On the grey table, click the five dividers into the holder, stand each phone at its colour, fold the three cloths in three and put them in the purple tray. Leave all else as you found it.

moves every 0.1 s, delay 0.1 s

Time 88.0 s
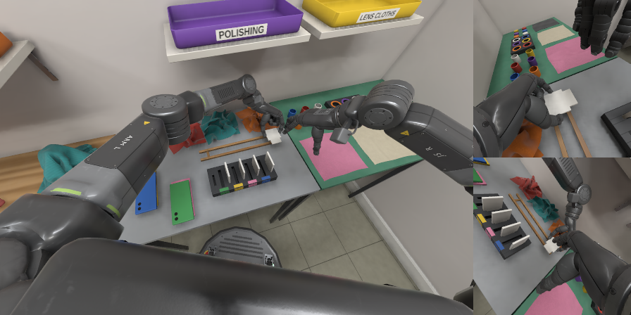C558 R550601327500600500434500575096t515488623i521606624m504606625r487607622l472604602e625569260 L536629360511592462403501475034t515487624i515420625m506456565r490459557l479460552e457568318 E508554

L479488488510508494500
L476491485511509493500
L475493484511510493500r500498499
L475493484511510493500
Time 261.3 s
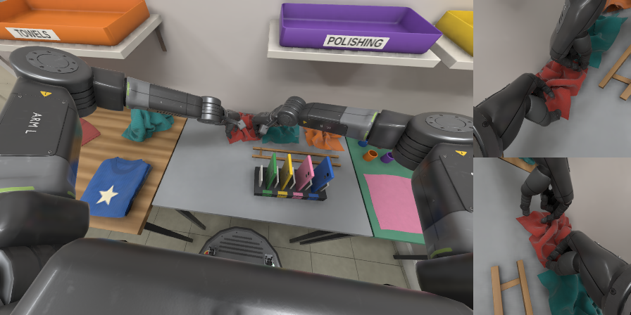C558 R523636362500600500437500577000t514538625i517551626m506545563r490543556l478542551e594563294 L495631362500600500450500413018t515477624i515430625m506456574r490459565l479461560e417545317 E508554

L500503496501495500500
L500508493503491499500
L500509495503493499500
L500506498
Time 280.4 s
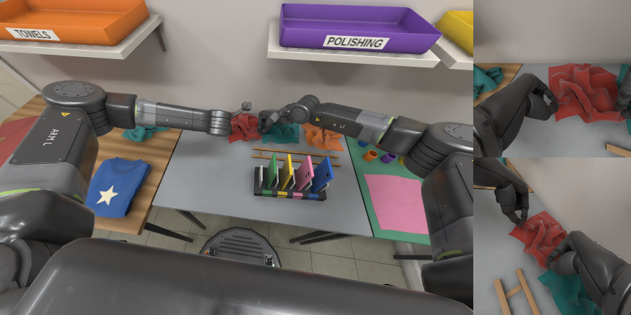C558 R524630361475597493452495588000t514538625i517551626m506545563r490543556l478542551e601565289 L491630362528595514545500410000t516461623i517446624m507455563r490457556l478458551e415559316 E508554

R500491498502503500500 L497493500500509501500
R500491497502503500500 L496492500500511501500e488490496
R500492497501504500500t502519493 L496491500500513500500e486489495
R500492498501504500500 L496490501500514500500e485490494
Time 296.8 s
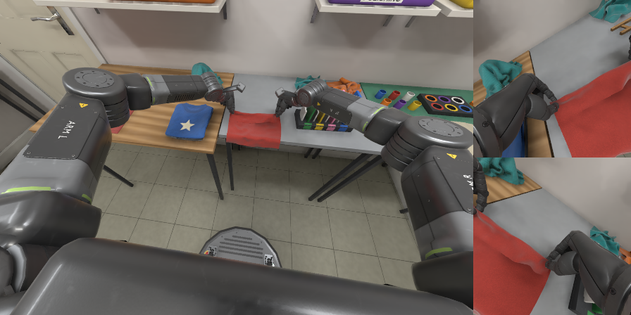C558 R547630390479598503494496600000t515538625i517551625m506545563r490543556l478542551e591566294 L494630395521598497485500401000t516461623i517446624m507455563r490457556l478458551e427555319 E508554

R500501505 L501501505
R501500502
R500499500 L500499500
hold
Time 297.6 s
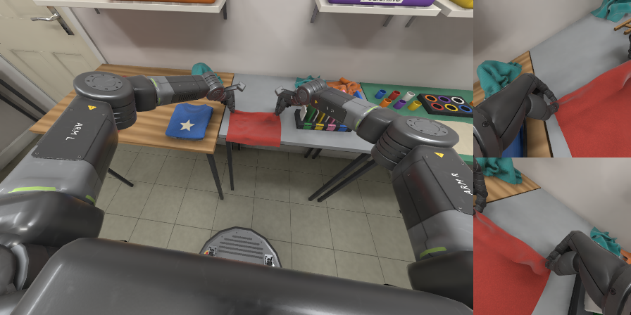C558 R547631393479598503494495600000t515538625i517551625m506545563r490543556l478542551e588568296 L495631397521598497485500401000t516461623i517446624m507455563r490457556l478458551e430557320 E508554

R500498498
hold
hold
hold
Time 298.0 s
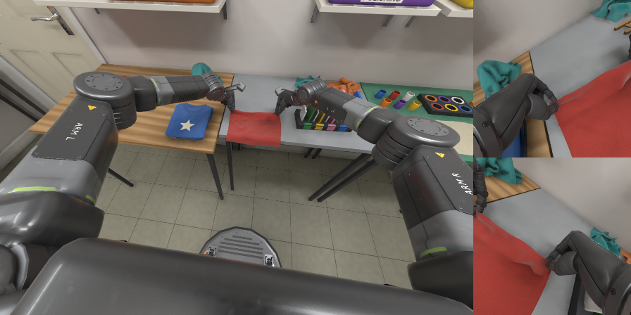C558 R547631393479598503494495600000t515538625i517551625m506545563r490543556l478542551e588567296 L495631397521598497485500401000t516461623i517446624m507455563r490457556l478458551e430557320 E508554

R500502502 L500502502
R500505506 L501506506
R500507508 L501508508
R501507507 L501506507
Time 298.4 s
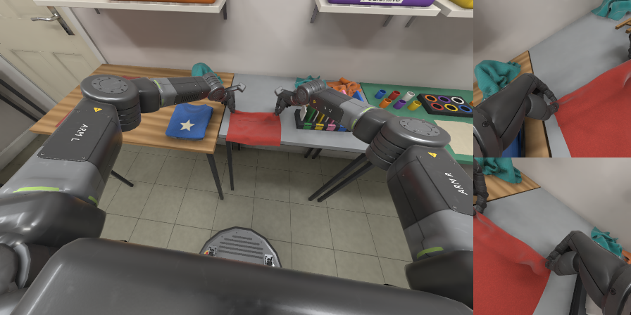C558 R547632395479598503494495600000t515538625i517551625m506545563r490543556l478542551e586569297 L495633399521598497485500401000t516461623i517446624m507455563r490457556l478458551e432559320 E508554

R501504501499500500500 L500503501498500500500
R499500495497500500500 L499500497496499501500
R499498491496500500500 L500498495495500501500
R499498489495500501500 L500499494495500501500
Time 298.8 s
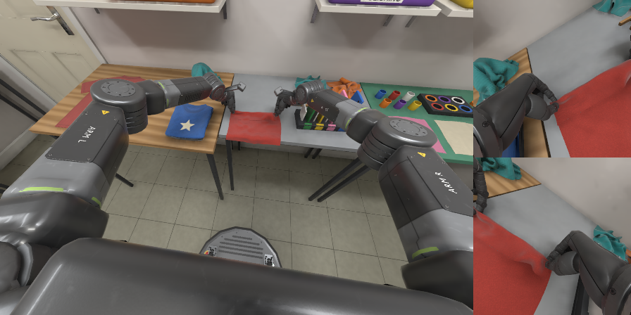C558 R547634395479598500494499600000t515538625i517551625m506545563r490543556l478542551e582570297 L495634400520598492485495401000t516461623i517446624m507455563r490457556l478458551e435561320 E508554

R499499487494500501500 L499499494495500501500
R498499486493500501500 L499499494494500501500
R498499486493500501500 L499499494494500501500
R498499487493500501500 L499500494495500501500
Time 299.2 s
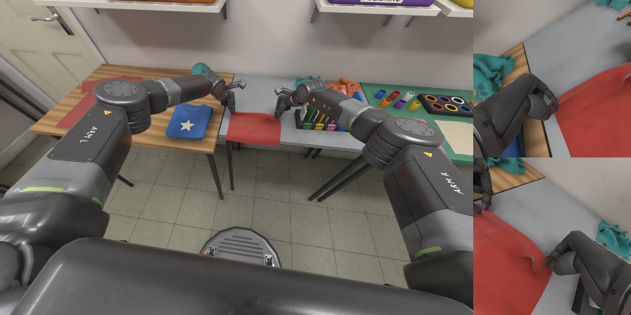C558 R547635390478597491494508600000t515538625i517551625m506545563r490543556l478542551e584569297 L495635397519597485485487402000t516461623i517446624m507455563r490457556l478458551e436561320 E508554

R498499487493500501500 L499499495495500500500
R499499489494500501500 L500499494495500500500
R499499491495500501500 L499499494495500501500
R499499493496500500500 L500499495495500501500
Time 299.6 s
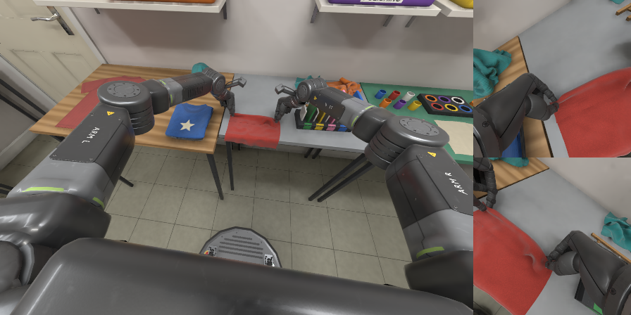C558 R546635385476595482494517598000t515538625i517551626m506545563r490543556l478542551e585568297 L494635395518596477486480403000t516461623i517446624m507455563r490457556l478458551e438562320 E508554

R499499495
L500499498499500500500
hold
hold
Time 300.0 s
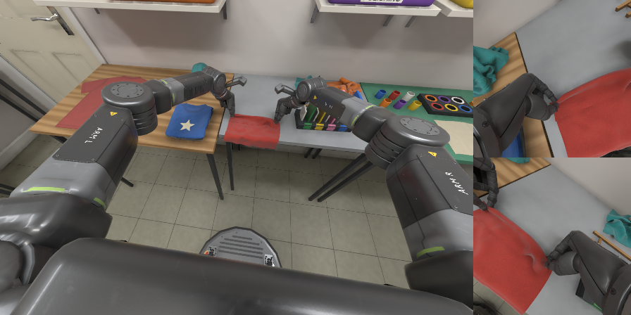C558 R545635384476595480494519598000t515538625i517551626m506545563r490543556l478542551e585568297 L494635394517595474486476404000t516461623i517446624m507455563r490457556l478458551e439563320 E508554

hold
hold
hold
hold
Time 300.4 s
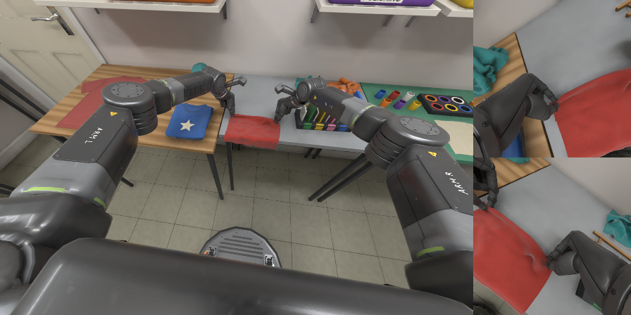C558 R545635384476595480494519598000t515538625i517551626m506545563r490543556l478542551e585568297 L494635394517595474486476404000t516461623i517446624m507455563r490457556l478458551e439563320 E508554

hold
hold
hold
hold
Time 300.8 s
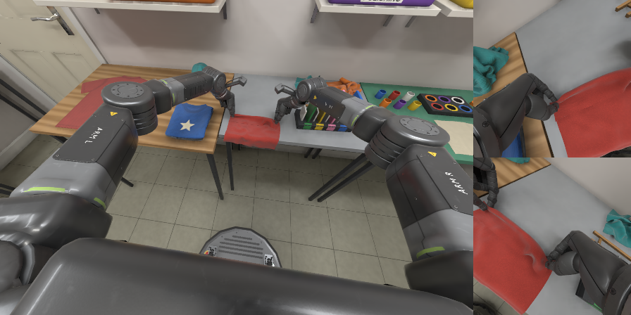C558 R545635384476595480494519598000t515538625i517551626m506545563r490543556l478542551e585568297 L494635394517595474486476404000t516461623i517446624m507455563r490457556l478458551e439563320 E508554

hold
R501498502502500500500 L500498500501500500500e502497500
R501497505504500500500 L500497503503500500500
R502496509506500499500 L500496505505500499500
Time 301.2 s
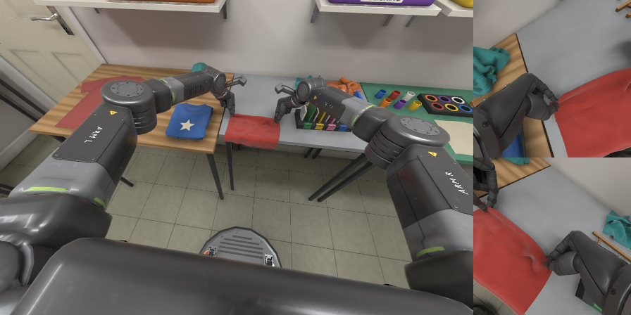C558 R546634385476595481494518598000t515538625i517551626m506545563r490543556l478542551e585568297 L494635395517595475486477404000t516461623i517446624m507455563r490457556l478458551e439562320 E508554

R502496512508500499500 L500496507507500499500
R502496514509500499500 L500496508508500499500
R503496515510500498500 L501496509509500499500
R503495516511500498500 L501495510509500499500
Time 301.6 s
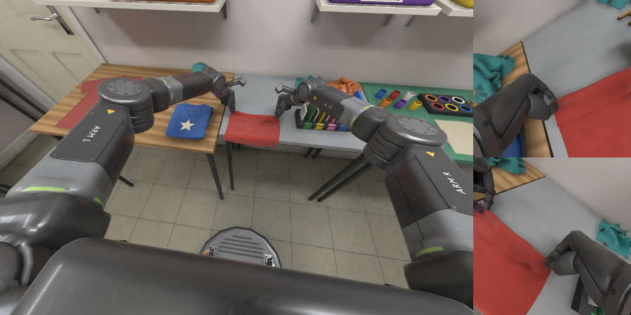C558 R547633391478597493494506600000t515538625i517551625m506545563r490543556l478542551e584568297 L495634399519597485485487402000t516461623i517446624m507455563r490457556l478458551e438561320 E508554

R502495515511500499500 L501495510509500499500
R502496514510500499500 L500496509508500498500
R502496513509500499500 L500496507507500498500
R502496510507500499500 L501497505506500499500
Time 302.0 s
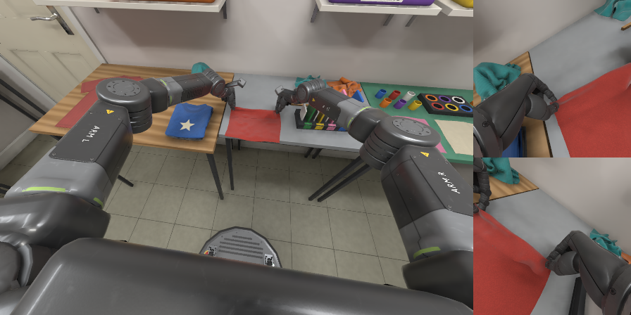C558 R548632398480598507494492599000t515538625i517551625m506545563r490543556l478542551e583569297 L495632404521598497485500401000t516461623i517446624m507455563r490457556l478458551e437561320 E508554

R502497507505500499500 L501497504505500500500
hold
hold
R499499498501500500500 L500498499
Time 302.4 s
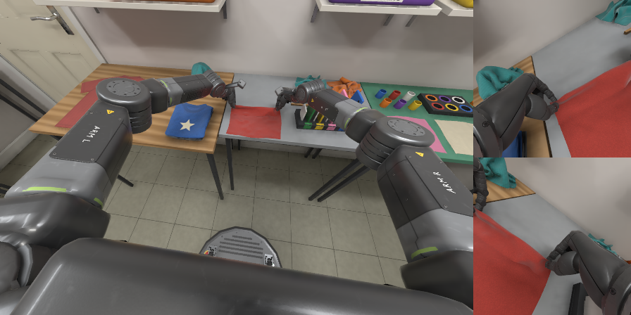C558 R549631402481597513494486599000t515538625i517551625m506545563r490543556l478542551e581570298 L496632406521598502485505401000t516461623i517446624m507455563r490457556l478458551e437561320 E508554

hold
hold
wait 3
L500499497
hold
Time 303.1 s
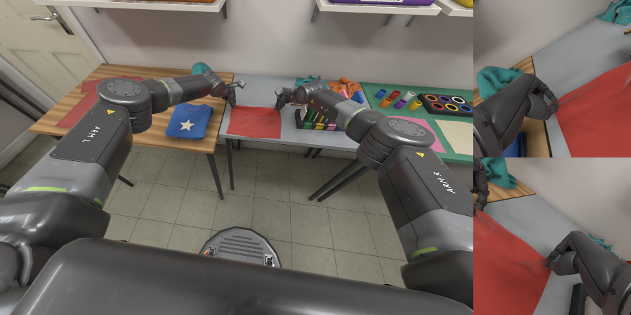C558 R549632402481597513494485599000t515538625i517551625m506545563r490543556l478542551e581570298 L496632406521598502485505401000t516461623i517446624m507455563r490457556l478458551e437561320 E508554

L499498498
hold
R500498499
hold
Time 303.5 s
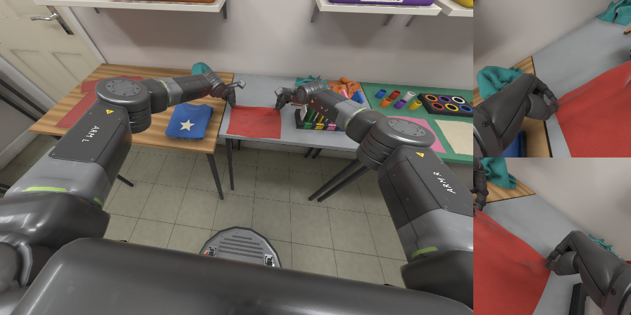C558 R549632402481597513494485599000t515538625i517551625m506545563r490543556l478542551e581570298 L495632406521598502485505401000t516461623i517446624m507455563r490457556l478458551e437561320 E508554

R499497496499500500500 L500497497
R499495493 L499495495
R499493491498500500500 L499493493499500500500
R499492489497500501500 L498492491
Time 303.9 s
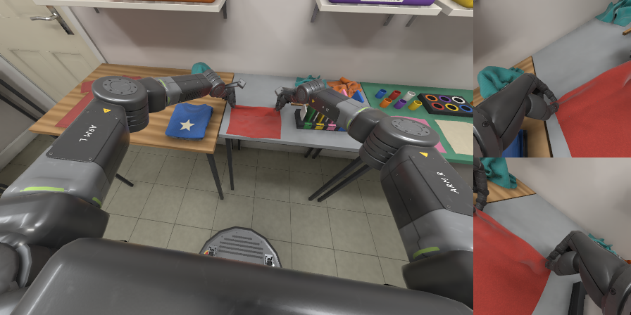C558 R549630400481597512494487599000t515538625i517551625m506545563r490543556l478542551e584569297 L495630405521598501485505401000t516461623i517446624m507455563r490457556l478458551e435559320 E508554

R498491488496500501500 L499492489499500500500e493490500
R499492486496500500500 L499492488499500500500
R498493484497500500500 L498492488498500500500
R498495484497500501500e512491496 L497493487
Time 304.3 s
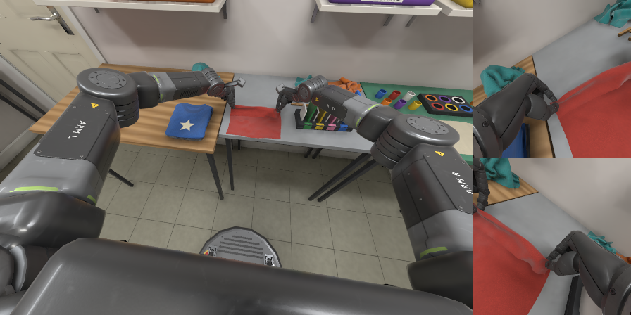C558 R548628395480598507494492599000t515538625i517551625m506545563r490543556l478542551e587567296 L495628401521598500485503401000t516461623i517446624m507455563r490457556l478458551e432556320 E508554

R497496484497500501500e510492497 L498494486498500500500
R497497483e510495496 L498496485498500501500
R497497483498500500500e510497495 L498496486498500501500
R498497484497500500500 L498496486498500500500
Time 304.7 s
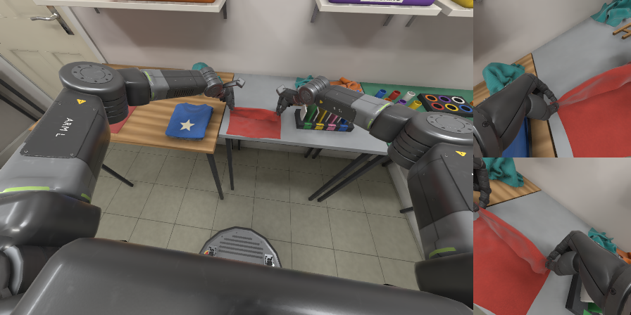C558 R547627388479598504494495600000t515538625i517551625m506545563r490543556l478542551e593564294 L494626395520598498485501401000t516461623i517446624m507455563r490457556l478458551e428553319 E508554

R498499484 L499496486497500500500
R498498486498500501500 L499495488
R498498488 L499496490498500500500
R499498491499500500500 L499498492
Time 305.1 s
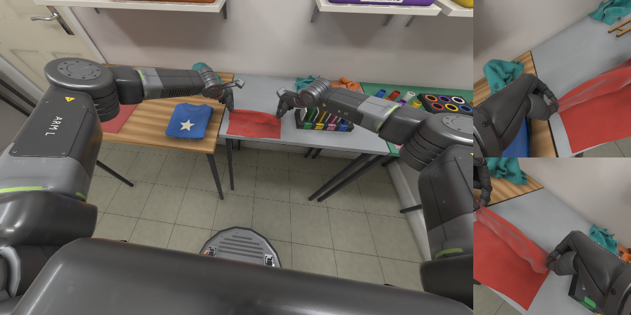C558 R546626382479598500494498600000t515538625i517551625m506545563r490543556l478542551e598562291 L493625390520598494485497401000t516461623i517446624m507455563r490457556l478458551e424550319 E508554

R499499494 L499498495
hold
hold
R500498499
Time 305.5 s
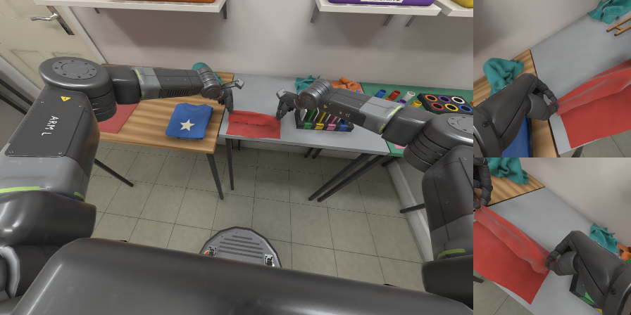C558 R546626381479598500494499600000t515538625i517551625m506545563r490543556l478542551e599562291 L493624389520598493485496401000t516461623i517446624m507455563r490457556l478458551e423550318 E508554

hold
hold
hold
hold
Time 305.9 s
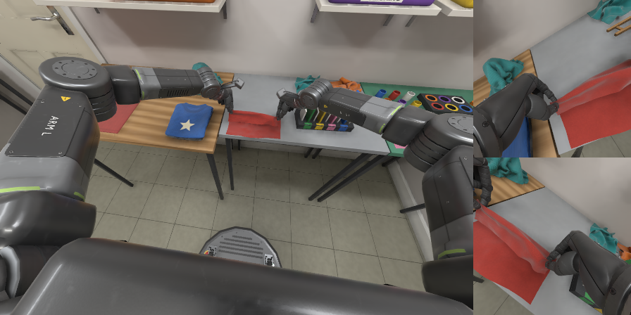C558 R546626381479598500494499600000t515538625i517551625m506545563r490543556l478542551e599562291 L493624389520598493485496401000t516461623i517446624m507455563r490457556l478458551e423550318 E508554

R500499499
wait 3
R500500501 L500500501
R500502503 L501502503
R501504504 L501504505
R501506505 L501506507501500500500
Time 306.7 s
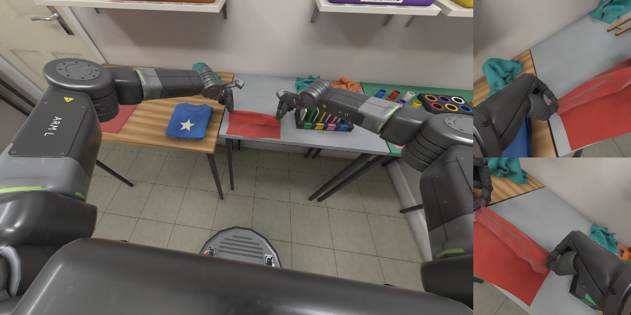C558 R546627382479598500494499600000t515538625i517551625m506545563r490543556l478542551e597563292 L493626390520598493485496401000t516461623i517446624m507455563r490457556l478458551e424551319 E508554

R500506507 L501507508
R500506508502500500500 L501507508502500500500
R501506508504500500500 L501508508504500500500
R501507507505500499500 L501508507506500499500e506505501
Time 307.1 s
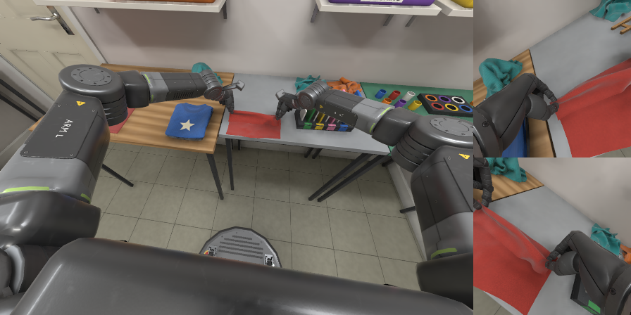C558 R546630385479598501494497600000t515538625i517551625m506545563r490543556l478542551e595564293 L494629394520598496485499401000t516461623i517446624m507455563r490457556l478458551e427553319 E508554

R501506505507500499500 L500509505508499499500
R501506503509500499500 L500508502509500499500
R501505501509500499500 L500508500508500499500
R500504500507500499500 L500505500506500499500
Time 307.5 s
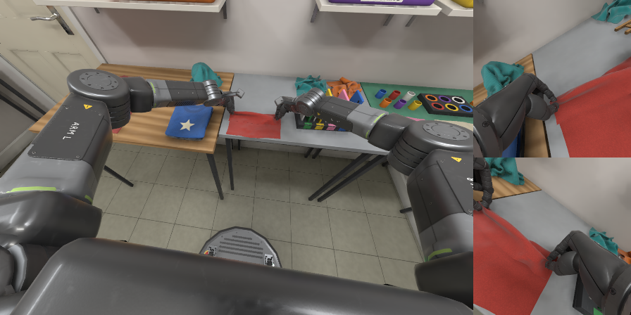C558 R547634388481597513494485599000t515538625i517551625m506545563r490543556l478542551e595568292 L494633397522597508485511402000t516461623i517446624m507455563r490457556l478458551e427557319 E508554

L500502499503500499500
hold
hold
hold
R501500499498500500500 L501501500497500501500
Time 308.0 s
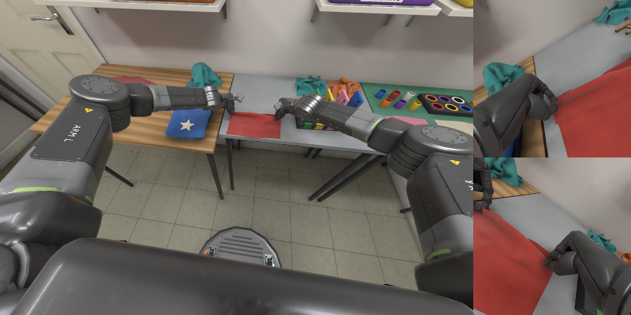C558 R547635389481597516494482598000t515538625i517551625m506545563r490543556l478542551e596569291 L494634397523597510486514402000t516461623i517446624m507455563r490457556l478458551e426558319 E508554

R502501500495500500500 L502502500495500501500
R502501500493500501500 L502502501494500501500e514495503
R501500500493500501500 L501502500493500501500
R500500498 L501500498
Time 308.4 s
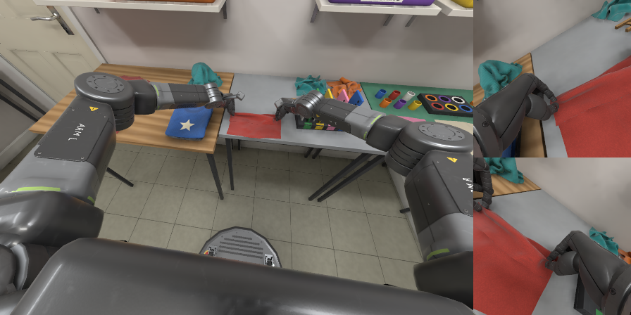C558 R548635389480598509494490599000t515538625i517551625m506545563r490543556l478542551e593568293 L495636397521598503485506401000t516461623i517446624m507455563r490457556l478458551e431557320 E508554

R499499495 L500499496
R499499492 L499499494
R499499491 L499499493
R499499491e505496498 L499499492
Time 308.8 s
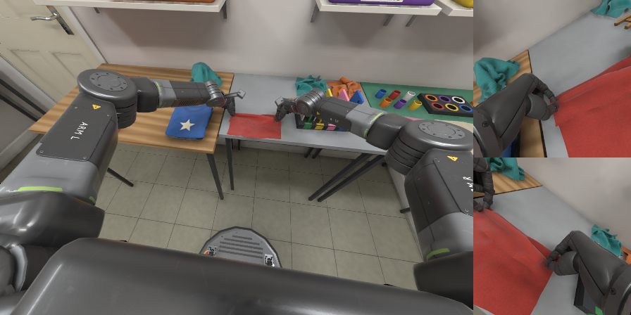C558 R547635387480598507494492599000t515538625i517551625m506545563r490543556l478542551e595567292 L495636396521598500485504401000t516461623i517446624m507455563r490457556l478458551e430556320 E508554

R499499490 L499499492
R498499490 L499499492
R498499491 L499499492
R499499493 L499499493
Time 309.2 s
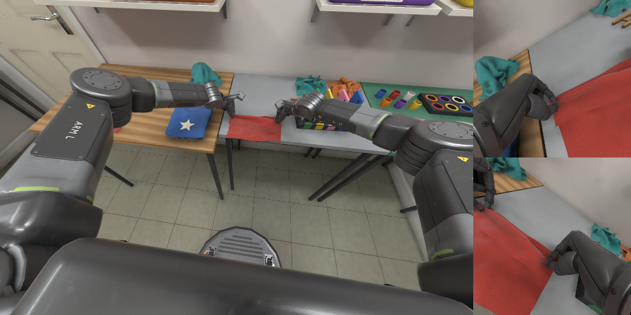C558 R547635384480598507494492599000t515538625i517551625m506545563r490543556l478542551e597566291 L494636393521598501485504401000t516461623i517446624m507455563r490457556l478458551e428555320 E508554

R499499494 L499499495
hold
hold
hold
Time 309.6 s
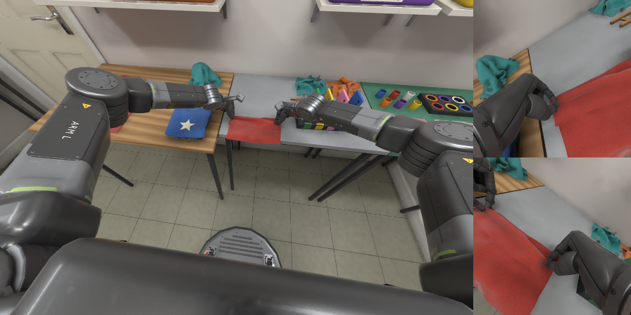C558 R546635382480598507494492599000t515538625i517551625m506545563r490543556l478542551e598566291 L494636391521598501486504401000t516461623i517446624m507455563r490457556l478458551e427555319 E508554

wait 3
R500498499t502518494i503483493 L500498499t500491497
Rt501509496i501493497m500499504r500499502l501499502 L500497499t500498499i500502499m500501503r500501502l500501501
R500497499t501495499i499511501m500500507r500499503l501499503 Lt499508501i498491501m500501504r500501504l501502505
Rt500488499i498520501m500499510r500499506l501498507 L499497498t499514501i498486501m500500507r500502508
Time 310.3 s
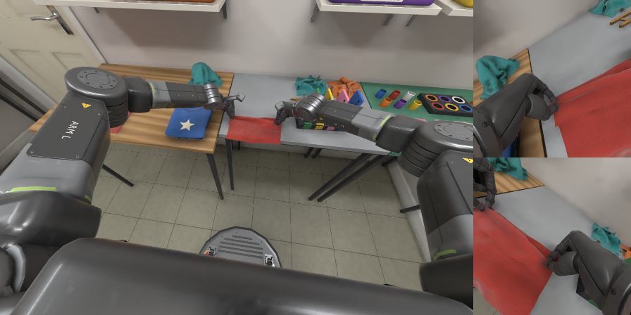C558 R546635382480598507494492599000t515537625i516553626m506544566r490542558l479541553e598565290 L494635391521598500485504401000t516462623i517445624m507456565r490458558l478459553e427555319 E508554

R500497498t500486499i498518499r500499505l501498506 Lt499514501i498486501m500501505
R500497498t500490500i499510499m500499504 L500497499m499500503r500501505l500500502
R500496499t500496500m500500502r500500502l500500502 L501496499t500503500i500497500m499500502l500500502
R500494499r500500502l500500502 L500494499m500500502r500500502
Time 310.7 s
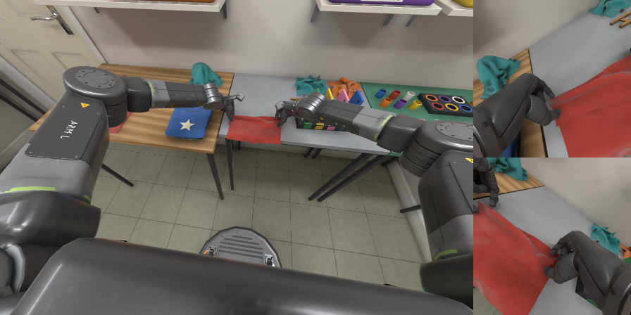C558 R547634381480598507494492599017t515524624i515569625m506543573r490541563l479539558e599565290 L494635391521598500485504401016t515475624i515431625m506456570r490460565l478460557e426555319 E508554

R500492499r500500502 L500490499m500500502l500500502e501492500
R499490499t500501500 L500484499m500500502
R499487499r500499501 L500479497m500500502
R500484499r500499501 L499477495501500500500m500500502l501501501
